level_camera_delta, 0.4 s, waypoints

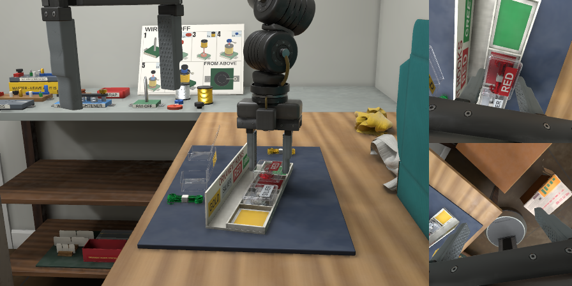R -86 71 459, 0 100 0, -64 0 -77, 110. L 95 287 861, 0 100 0, 96 0 -28, 50. Camera 1138, -1 27 96, 100 2 0

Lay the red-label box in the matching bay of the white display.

R500500500 L499517500500499500497
